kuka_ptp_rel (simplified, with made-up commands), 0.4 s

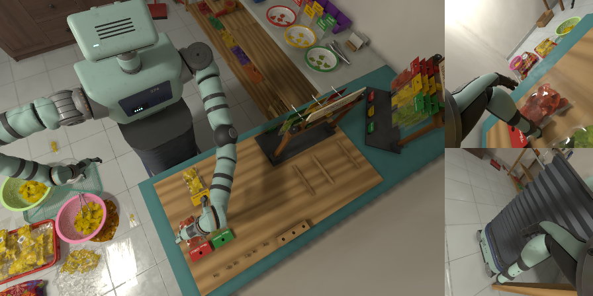R joints -20 99 -47 123 -75 35 38, 63 -379 695, 1 0 -100, -50 87 -1, 81, tips 13 -10 103, 18 89 104, 3 90 105. L joints 81 9 -44 44 -122 83 102, 580 -92 855, 0 0 -100, 3 100 0, 81, tips 13 12 102, 17 -91 103, 3 -91 105. Torso joints 203. Base. Camera 663 -43 1749, -33 24 -91, 51 86 4

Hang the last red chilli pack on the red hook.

L: PTP_REL {A1 -1.92, A2 -1.89, A3 -0.20, A4 -3.99, A5 0.68, A6 -3.09, A7 -2.85}
L: SET_thumb({thumb_x 0.0, thumb_y -1.5, thumb_z 0.5})
L: SET_index({index_x 0.0, index_y 1.5, index_z 0.3})
L: SET_middle({middle_x 0.0, middle_y 1.6, middle_z 0.0})
